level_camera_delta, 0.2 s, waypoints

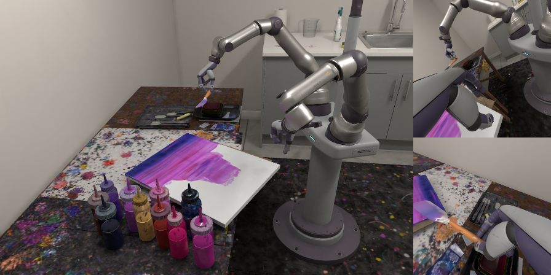R -26 670 1621, 19 90 -38, -97 24 8, 7, tips 18 39 136, 23 63 137, 6 61 137, -11 28 71. L 262 705 1098, -3 99 14, 22 14 -96, 51, tips 16 -18 137, 26 -85 138, 6 -85 138, -11 -31 88. Camera 845, -3 51 86, 100 6 0

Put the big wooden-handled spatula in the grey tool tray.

R475504532504531502493t500528488i499486494m500485492r500500500 L510523463504494501499t500500500i500500500r500500500
